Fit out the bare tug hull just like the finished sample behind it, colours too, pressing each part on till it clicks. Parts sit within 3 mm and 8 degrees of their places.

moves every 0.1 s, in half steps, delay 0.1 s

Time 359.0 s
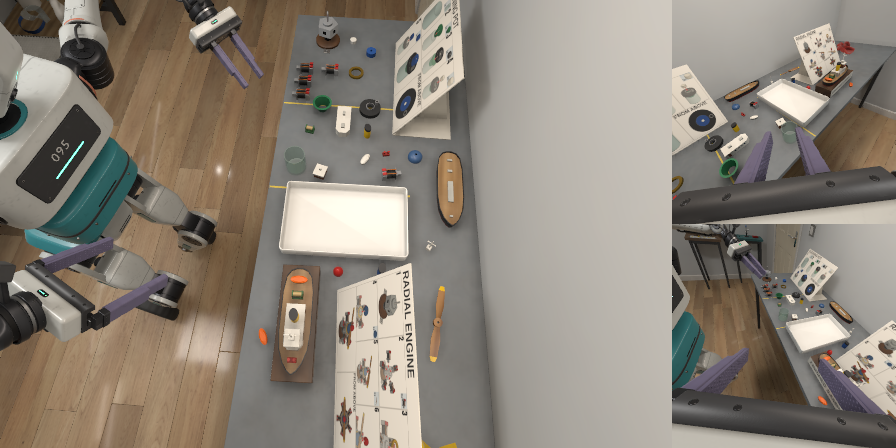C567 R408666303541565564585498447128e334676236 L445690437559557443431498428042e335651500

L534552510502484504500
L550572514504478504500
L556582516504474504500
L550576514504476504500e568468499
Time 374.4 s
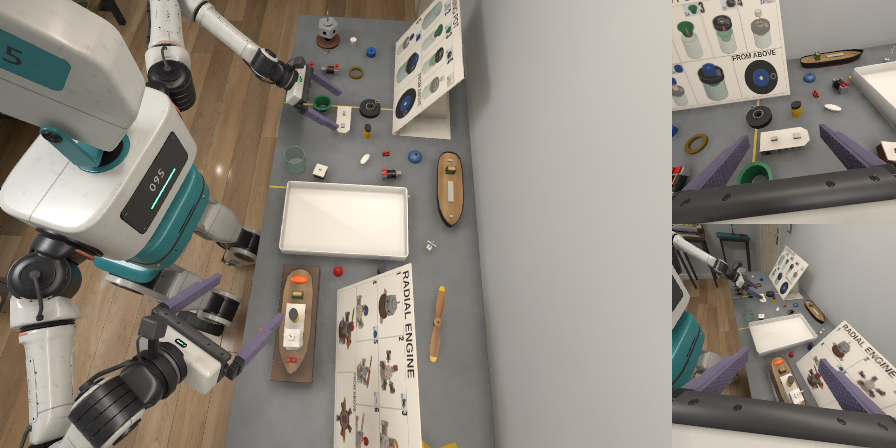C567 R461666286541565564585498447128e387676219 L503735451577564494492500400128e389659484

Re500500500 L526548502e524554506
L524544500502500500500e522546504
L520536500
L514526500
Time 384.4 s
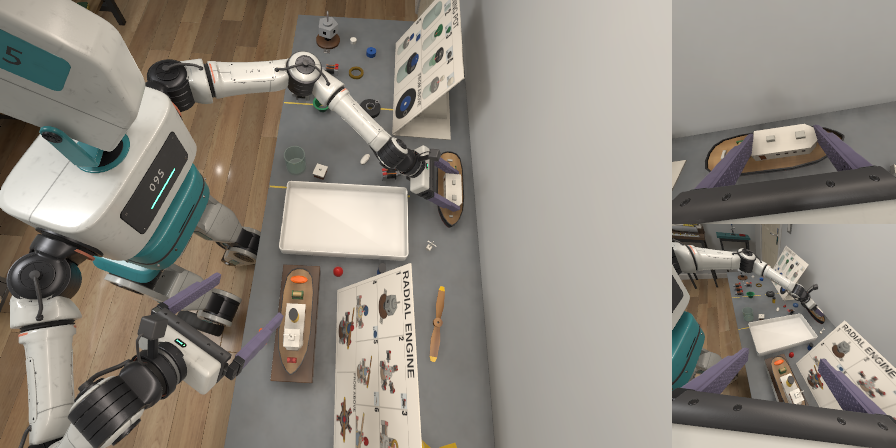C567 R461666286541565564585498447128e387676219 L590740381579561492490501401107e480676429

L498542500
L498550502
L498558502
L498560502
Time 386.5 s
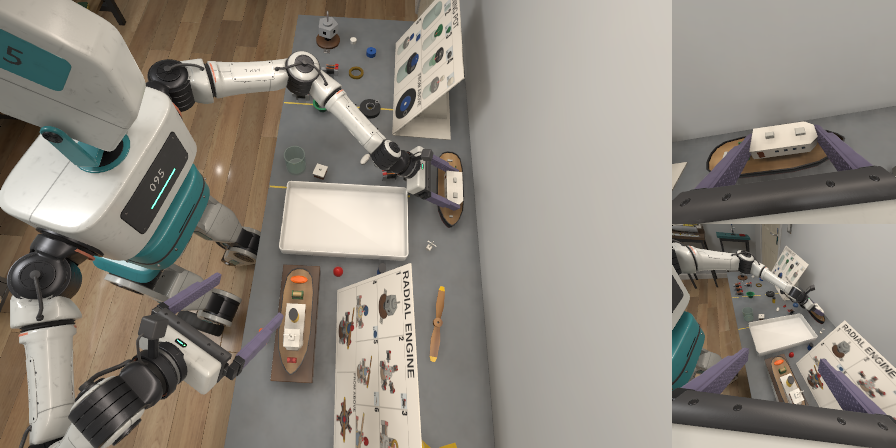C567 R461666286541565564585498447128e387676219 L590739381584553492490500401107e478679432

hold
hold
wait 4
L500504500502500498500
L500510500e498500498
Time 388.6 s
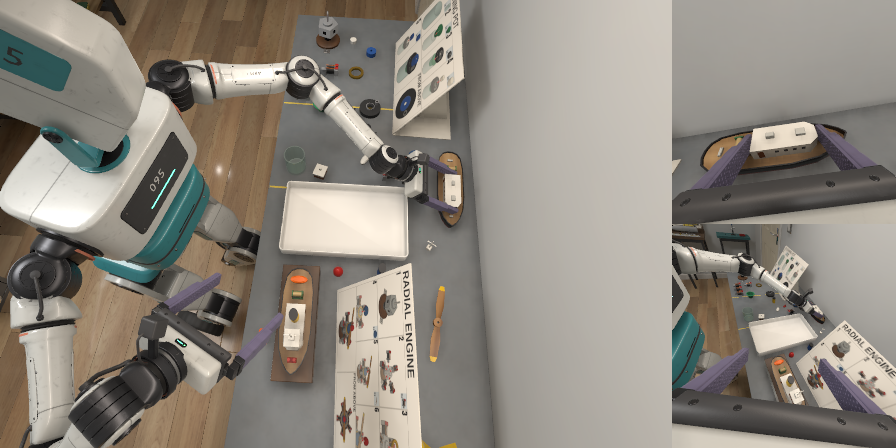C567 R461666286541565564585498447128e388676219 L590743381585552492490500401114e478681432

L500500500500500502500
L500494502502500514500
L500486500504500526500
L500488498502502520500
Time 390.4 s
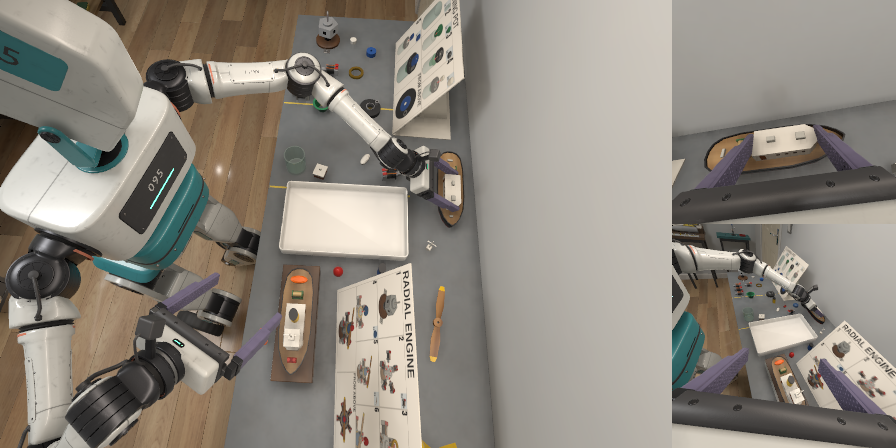C567 R460665286541565564585498447128e387676219 L590741381578562492490500401107e480676428

hold
L498534502
L498512502e504492498
L498500500e502484500
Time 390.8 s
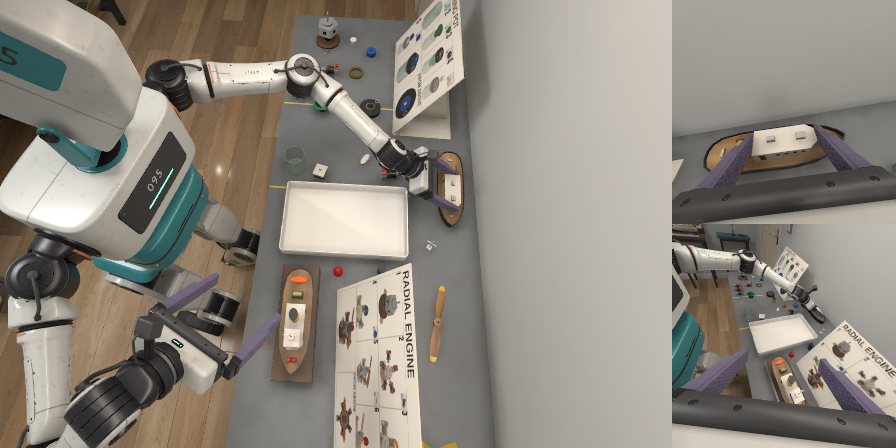C567 R460666286541565564585498447128e387676219 L590741381579561492490500401107e480677429

L498494500
L498492500
hold
hold
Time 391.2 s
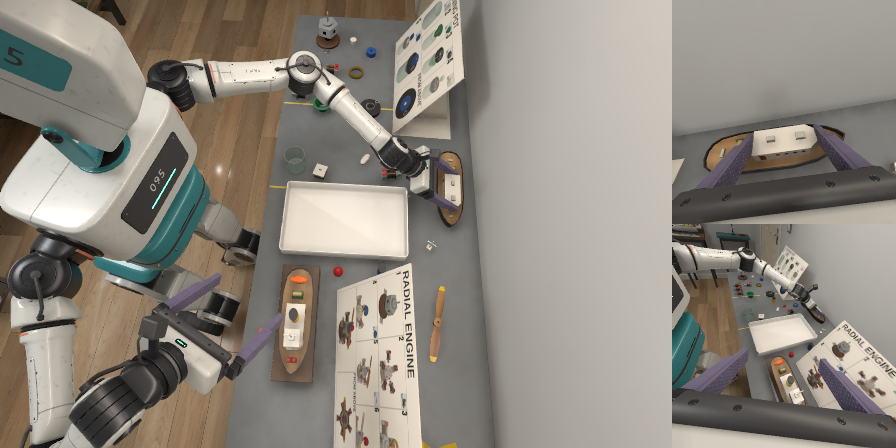C567 R461666286541565564585498447128e388676219 L590741381577563492490500401107e480675429

hold
hold
hold
hold
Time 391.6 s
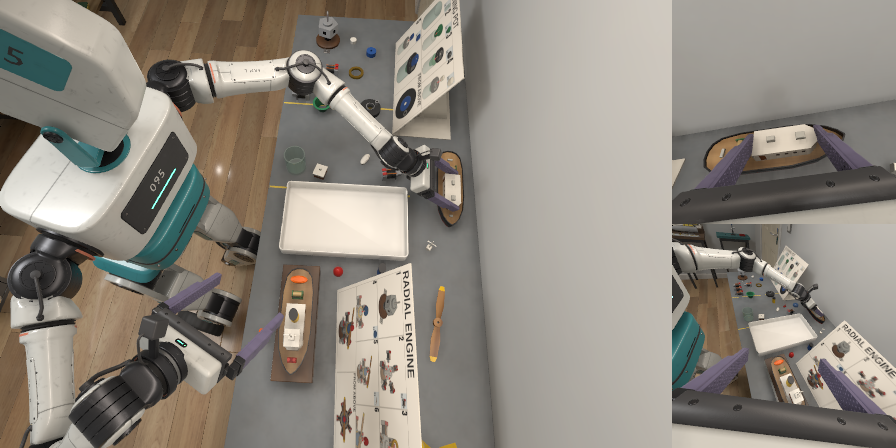C567 R461666286541565564585498447128e388676219 L590741381577563492490500401107e480674429

L500500500
L500504500500500500510
L500504500500500500507
L498502500
hold
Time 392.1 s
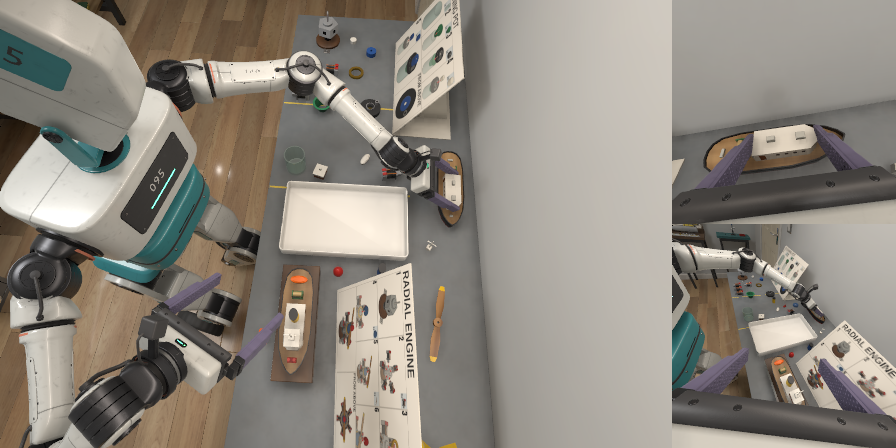C567 R461666286541565564585498447128e387676219 L590741381577563492490500401107e480675429

hold
hold
L498498500
L490484502
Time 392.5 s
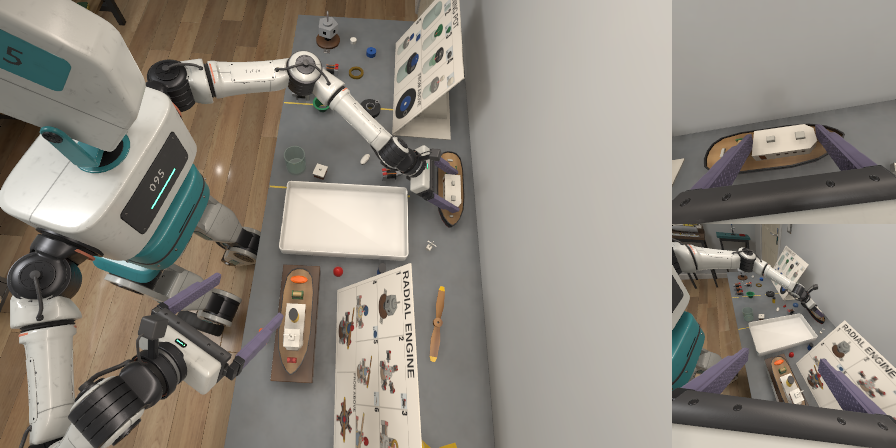C567 R461666286541565564585498447128e387676219 L590741381577563492490500401114e480675429

L482466502
L480450502
L476444506
L460454526500498500500
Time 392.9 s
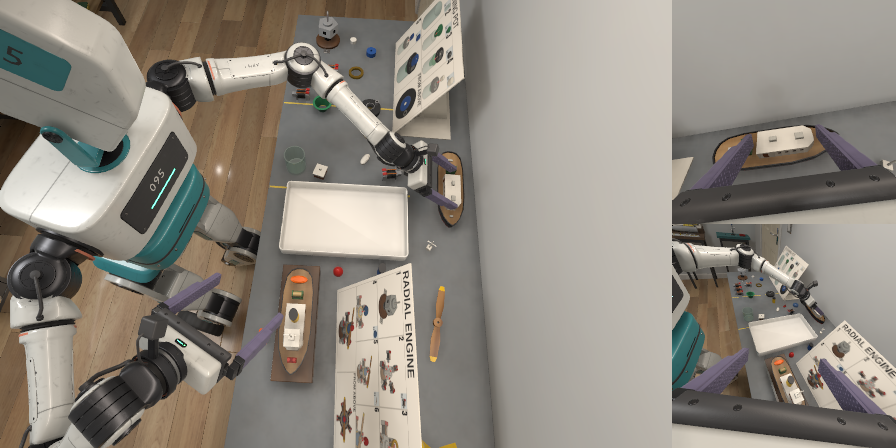C567 R461666286541565564585498447128e387676219 L587734382577563492490500401114e479671433

L444468550500496500460
L431484565500496500460e457482582
L425494571500496500460
L421502573
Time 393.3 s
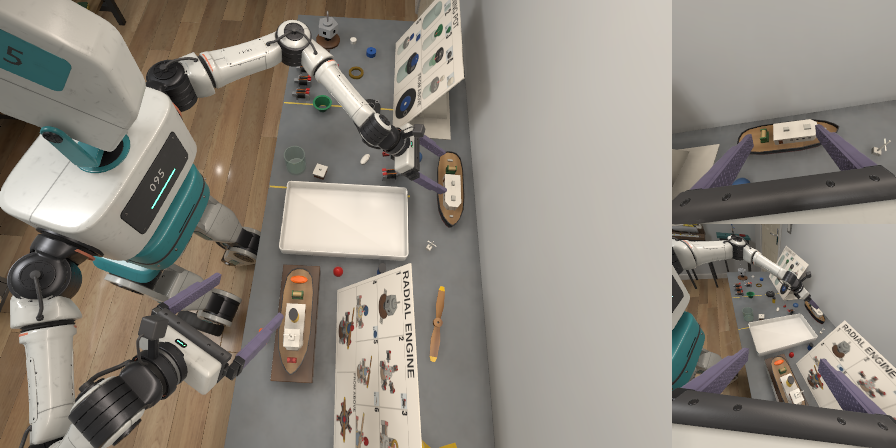C567 R461666286541565564585498447128e387676219 L575726391578562494492500400114e472667448

L421504573500498500500
L421504571500496500460
L421502571500496502475
L421502573
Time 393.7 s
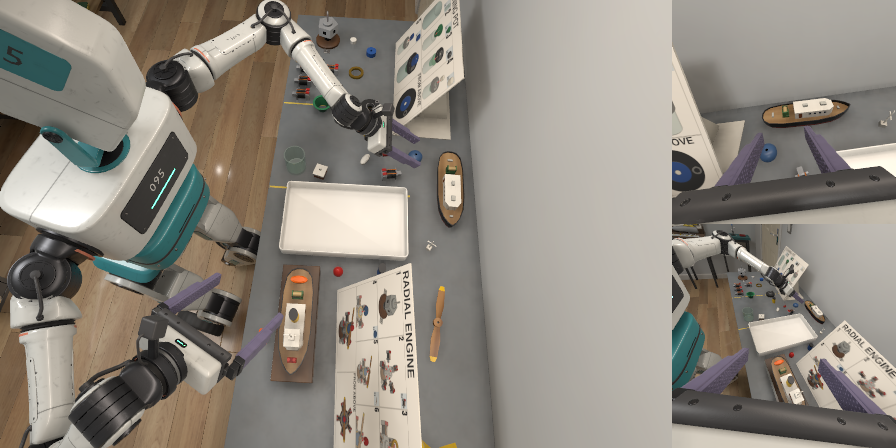C567 R461666286541565564585498447128e387676219 L558726407578562495494500400074e458667466

L419504575500498500500
L419504573500496500500
L421504571
L425506571500496500500
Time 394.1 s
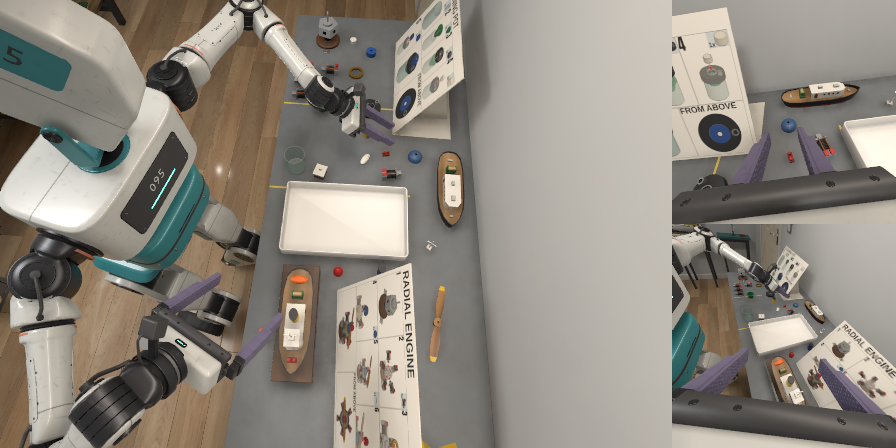C567 R461666286541565564585498447128e387676219 L541726423579562497496500400049e438667479

Re498500500 L429510567e402500527
L444522552500498500500
L464532534500498500500
L482536518
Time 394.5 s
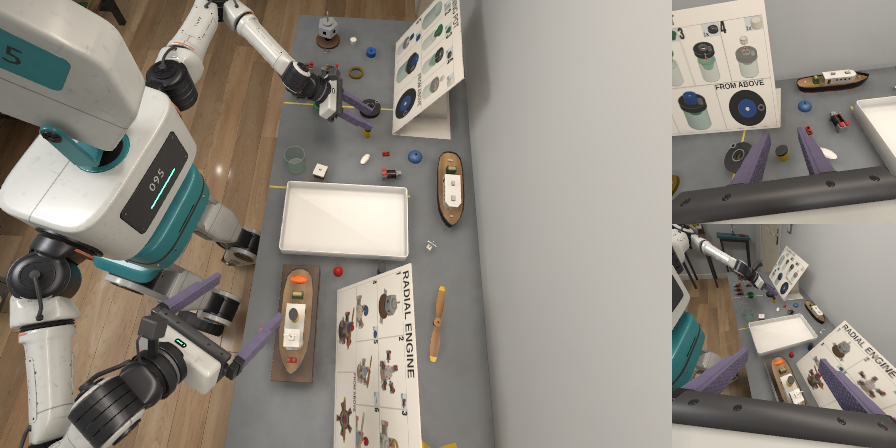C567 R461666286541565564585498447128e387676219 L526729437579561499498500400049e418666485

L494526506500498502500
L500514500
hold
hold
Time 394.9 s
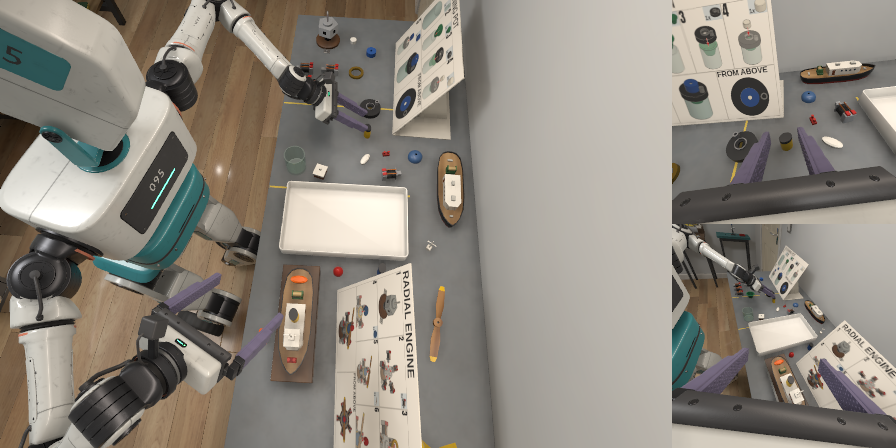C567 R461666286541565564585498447128e387676219 L524734440579562500500500400049e417666485

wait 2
L500498500
R500498500e506504500 Le496508500
Re512508502 Le494516500
Re516512504 Le492522502
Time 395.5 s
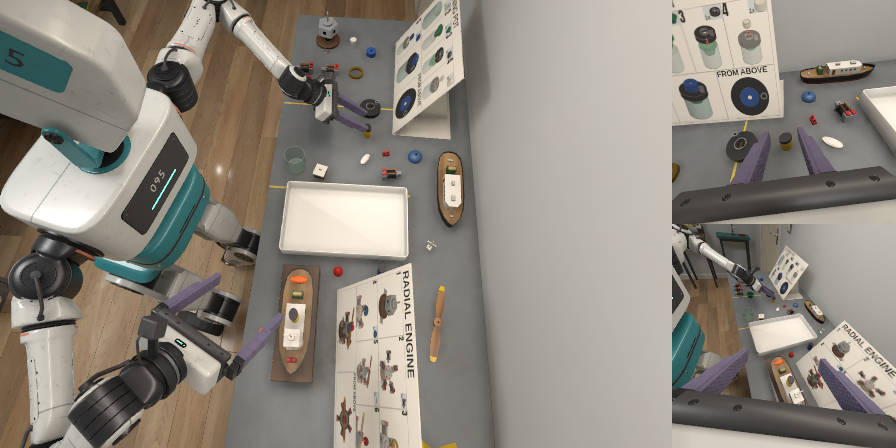C567 R461666286541565564585498447128e388676219 L524734440578562500500500400049e417667485

Re516512504 Le492524502
Re518514504 Le490530502
Re520514504 Le490532502
Re522516504 Le490536502
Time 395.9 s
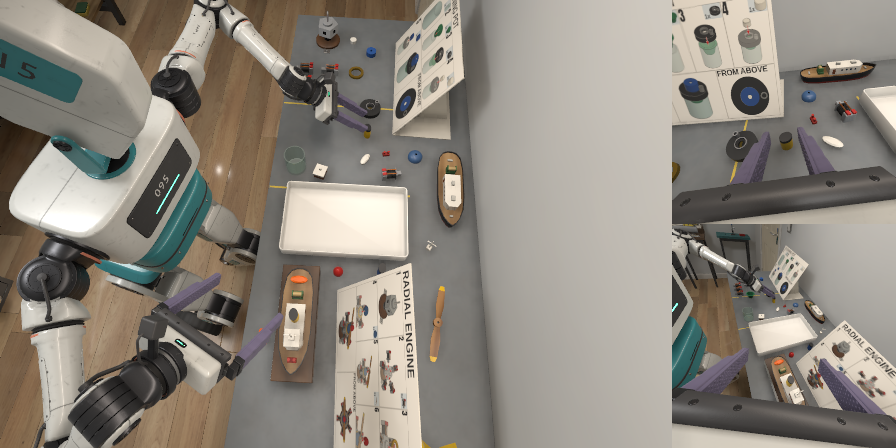C567 R461666286541565564585498447128e391679220 L524734440578562500500500400049e415672486

Re524518506 Le490542500
Re524516508 Le492544502
Re522516508 Le494540502
Re520514508 Le496538500
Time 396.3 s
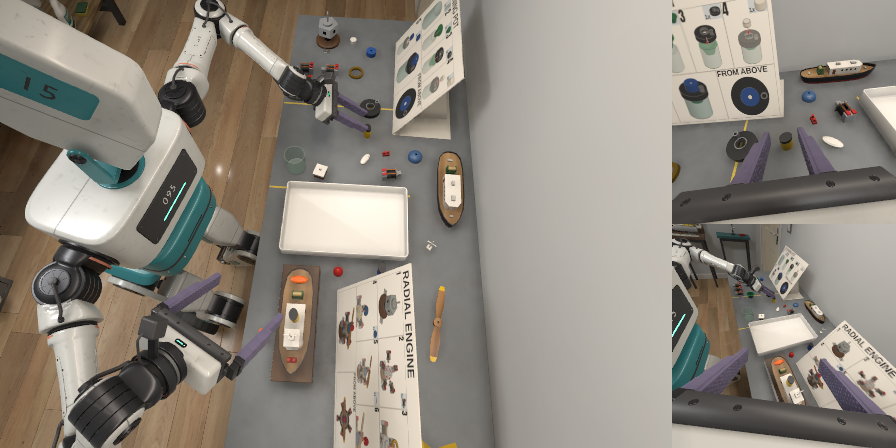C567 R461665286541565564585498447128e396683221 L524734440578562500500500400049e412681486

Re516512506 Le496536502
Re514510506 Le498530500
R500502500e510508506 Le500522500
Re508508504
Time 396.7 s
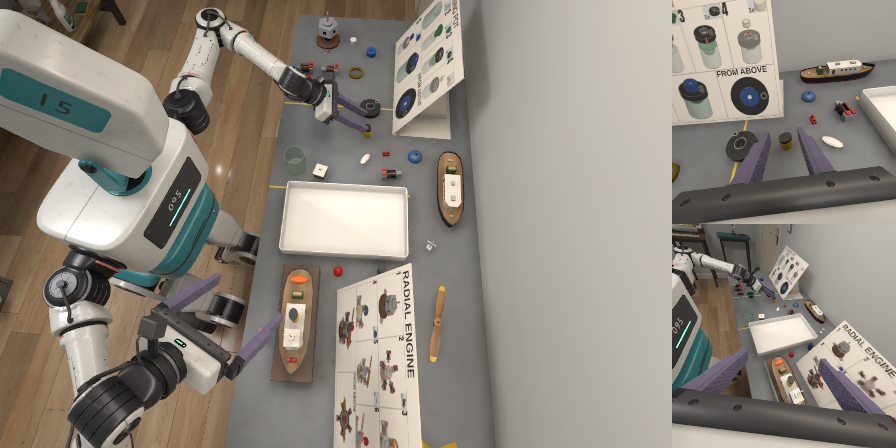C567 R461665286541565564585498447128e400686223 L524734439579562499500500400049e411689486

L500504500
hold
hold
hold
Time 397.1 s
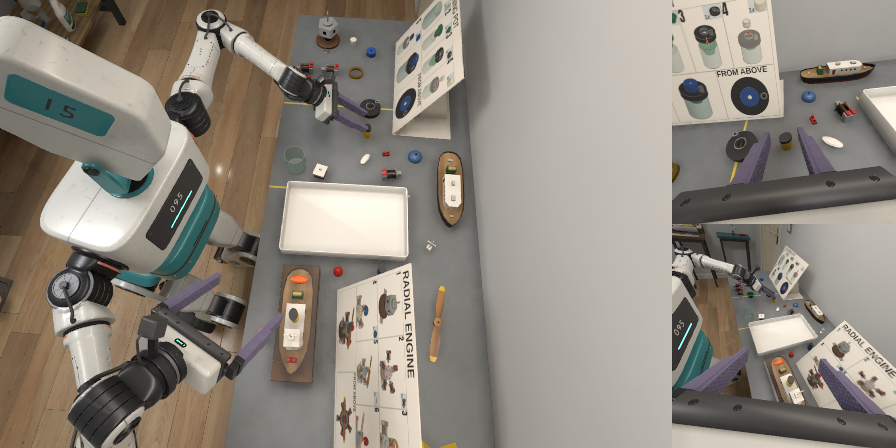C567 R461666286541565564585498447128e401687223 L524734440578562500500500400049e411690486

L510520500502498500500
L520538500
L526546500500498500500
L524544500
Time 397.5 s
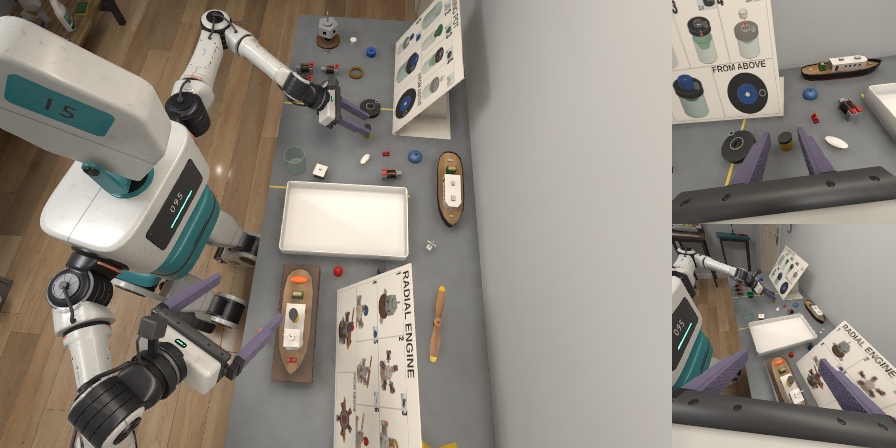C567 R461666286541565564585498447128e401687223 L527740440578562501501501400049e414690486

L518536498
L514526500
R500500500 L506514502
hold
